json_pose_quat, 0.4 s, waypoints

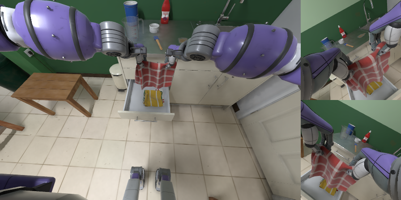R 536 -60 1035, 12 17 -98, 98 13 15, 0, tips 18 43 122, 21 58 126, 4 57 124, -12 55 120. L 536 61 1034, 11 -17 -98, -98 14 -13, 0, tips 16 -43 122, 23 -58 125, 5 -57 124, -13 -55 120. Base. Head 3 57. Camera 131 4 1355, 54 3 -84, 5 -100 0
{"right": {"position": [0.536, -0.060, 1.035], "rotation": [0.010, -0.650, -0.752, -0.107], "gripper": 0.000, "thumb": [0.018, 0.043, 0.122], "index": [0.021, 0.058, 0.126], "middle": [0.004, 0.057, 0.124], "ring": [-0.012, 0.055, 0.120]}, "left": {"position": [0.536, 0.061, 1.034], "rotation": [0.012, 0.649, -0.754, 0.099], "gripper": 0.000, "thumb": [0.016, -0.043, 0.122], "index": [0.023, -0.058, 0.125], "middle": [0.005, -0.057, 0.124], "ring": [-0.013, -0.055, 0.120]}, "base": [0.000, 0.000, 0.000], "head": [0.051, 1.001]}

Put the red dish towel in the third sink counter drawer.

{"right": {"position": [0.552, -0.058, 1.033], "rotation": [0.009, -0.650, -0.752, -0.108], "thumb": [0.019, 0.066, 0.111], "index": [0.020, 0.040, 0.118], "middle": [0.004, 0.051, 0.121]}, "left": {"position": [0.554, 0.062, 1.033], "rotation": [0.011, 0.652, -0.751, 0.099], "thumb": [0.018, -0.065, 0.111], "index": [0.021, -0.043, 0.119], "middle": [0.004, -0.051, 0.122], "ring": [-0.012, -0.054, 0.120]}}
